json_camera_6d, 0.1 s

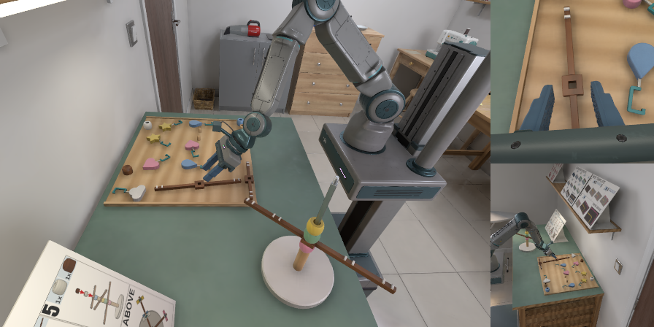R -122 28 779, -71 62 34, -21 -64 74, 41. Base. Camera 597, 8 -76 -64
{"arm": {"position": [-0.122, 0.028, 0.779], "rotation": [-0.673, -0.452, -0.585, -0.211, -0.641, 0.738], "gripper": 0.041}, "base": [0.000, 0.000, 0.000]}

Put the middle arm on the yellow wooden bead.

{"arm": {"position": [-0.128, 0.035, 0.784], "rotation": [-0.674, -0.451, -0.585, -0.211, -0.641, 0.738], "gripper": 0.041}, "base": [0.000, 0.000, 0.000]}
